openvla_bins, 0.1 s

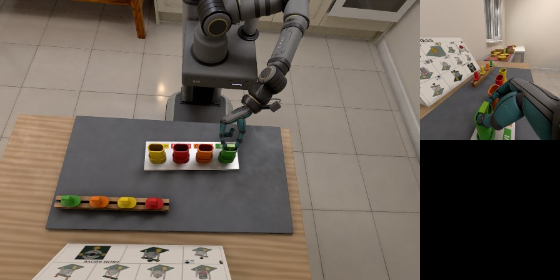R 59 12 747, -7 96 26, -99 -4 -12, 13, tips 12 21 105, 13 56 105, 6 37 59. Base. Camera 782, 10 -44 -90

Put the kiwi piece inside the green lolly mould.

128 128 128 128 128 128 31 127 126 129 128 129 129 128 128 128 128 128 128
